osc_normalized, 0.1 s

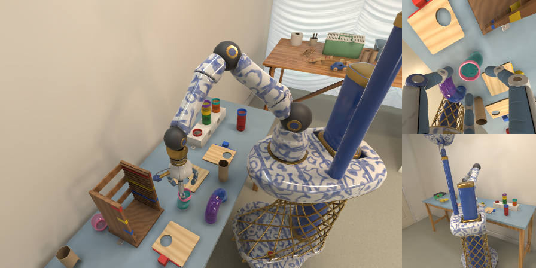R 503 80 154, 0 0 -100, -11 -99 0, 68, tips 0 -42 146, 37 21 147, -36 21 146. Base. Camera 478 652 903, -7 -76 -65, -99 14 -5

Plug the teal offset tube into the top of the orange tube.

[-0.005, -0.010, -0.059, 0.012, -0.005, 0.000, 0.05, 0.000, 0.000, 0.000, 0.000, 0.000, 0.000, 0.000, 0.000, 0.000, 0.000, 0.000, 0.000]
